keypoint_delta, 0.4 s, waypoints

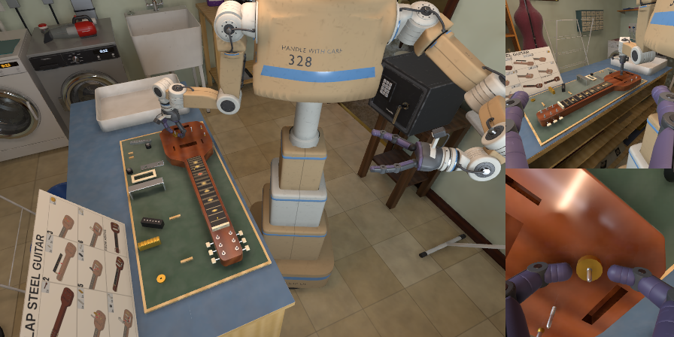R -352 832 1029, 0 100 1, -83 0 56, 33, tips 0 -25 130, 0 25 130. L 323 516 572, -95 7 30, 30 0 96, 126, tips 0 75 146, 0 -74 147. Base. Camera 888, 0 71 70, 100 1 0

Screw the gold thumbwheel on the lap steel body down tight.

R500500500503500545499501456t500500500i500500500 L500500500 B500500500
